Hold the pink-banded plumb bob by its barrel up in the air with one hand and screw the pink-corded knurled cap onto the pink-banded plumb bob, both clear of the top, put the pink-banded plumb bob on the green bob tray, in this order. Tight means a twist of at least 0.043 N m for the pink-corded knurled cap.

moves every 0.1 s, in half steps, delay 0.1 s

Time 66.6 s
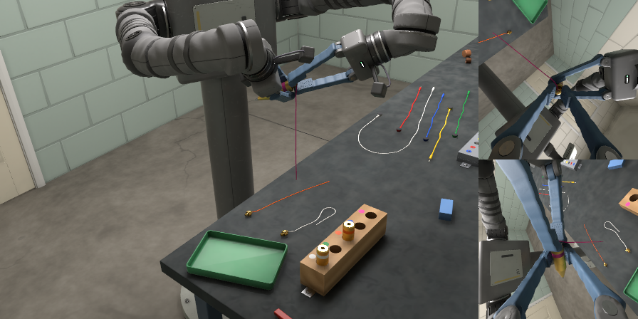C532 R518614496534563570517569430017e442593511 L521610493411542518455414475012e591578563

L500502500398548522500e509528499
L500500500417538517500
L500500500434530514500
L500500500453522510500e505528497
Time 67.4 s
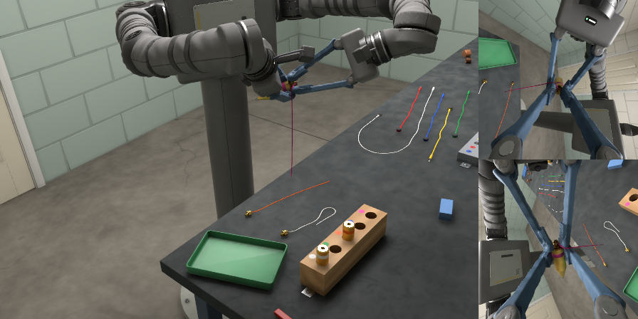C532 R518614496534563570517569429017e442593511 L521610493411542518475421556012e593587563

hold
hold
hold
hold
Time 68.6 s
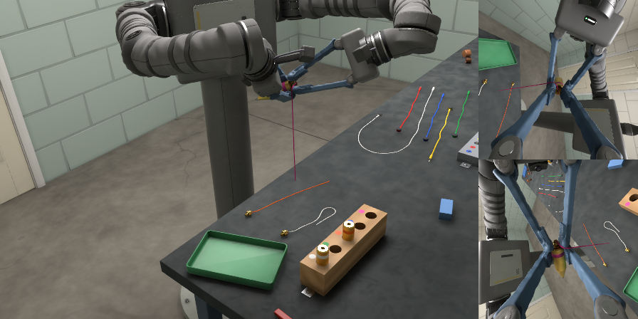C532 R518614496534563570517569429017e442593511 L521610493411542518475421556012e593588563

hold
hold
hold
hold
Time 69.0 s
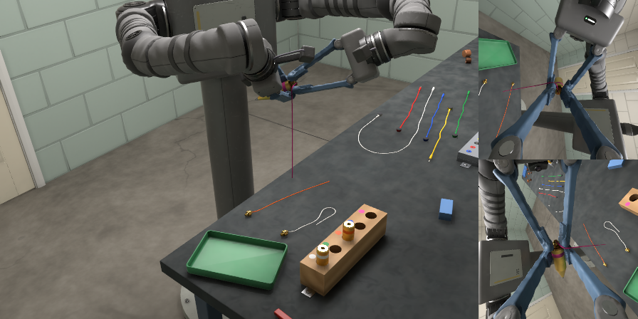C532 R518614496534563570517569429017e442593511 L521610493411542518475421556012e593588563

hold
hold
hold
hold
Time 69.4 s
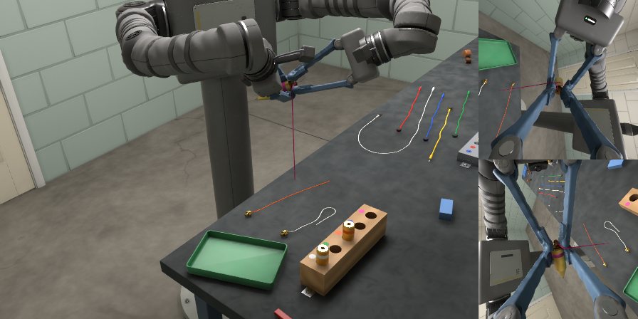C532 R518614496534563570517569429017e442593511 L521610493411542518475421556012e593588563

hold
hold
hold
hold
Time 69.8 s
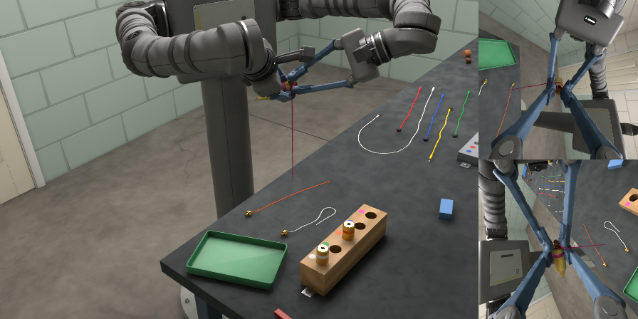C532 R518614496534563570517569429017e442593511 L521610493411542518475421556012e593588563

hold
hold
hold
hold
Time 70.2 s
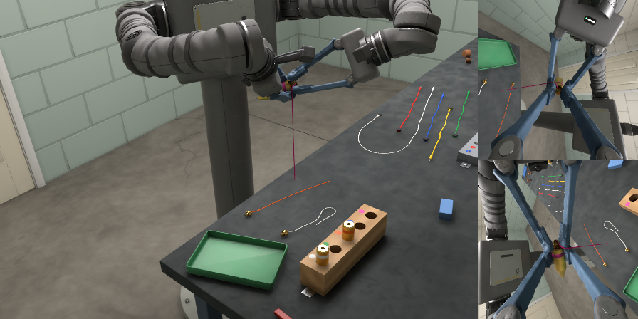C532 R518614496534563570517569429017e442593511 L521610493411542518475421556012e593588563

hold
hold
hold
hold
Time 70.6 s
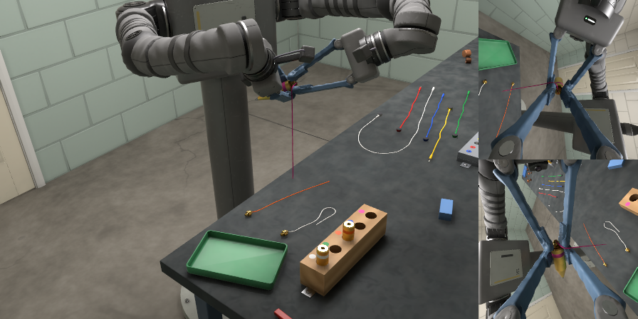C532 R518614496534563570517569429017e442593511 L521610493411542518475421556012e593588563

hold
hold
hold
hold
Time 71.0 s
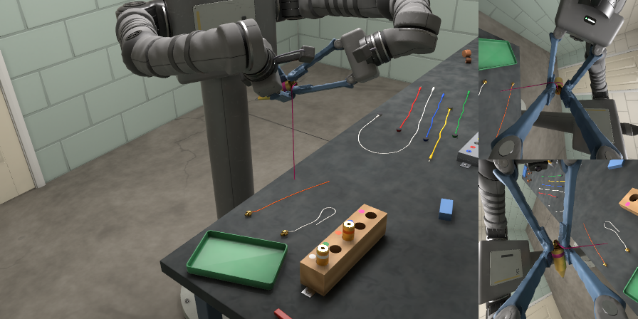C532 R518614496534563570517569429017e442593511 L521610493411542518475421556012e593588563

hold
hold
hold
hold
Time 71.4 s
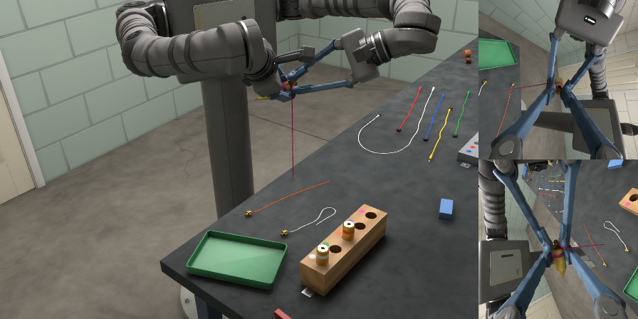C532 R518614496534563570517569429017e442593511 L521610493411542518475421556012e593588563

hold
hold
L500500500500500500510
hold
